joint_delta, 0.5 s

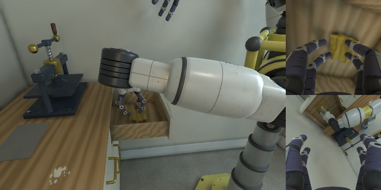R joints 159 10 -123 81 -27 60 136, 654 87 1360, 39 42 -82, -20 91 37, 202, tips 29 -117 235, 29 116 235, -29 116 235, -29 -116 235. L joints 102 32 -112 89 -78 74 -68, 762 245 725, -1 -1 -100, -53 -85 2, 70, tips 29 57 234, 29 -39 234, -29 -18 234, -29 63 234. Torso joints 483. Camera 82 948 1350, 56 -69 -46, -78 -62 -1

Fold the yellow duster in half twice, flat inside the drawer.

Rt500500500i500500500m500500500r500500500 L497496504497501503470496t500495500i500500500m500495500r500492500
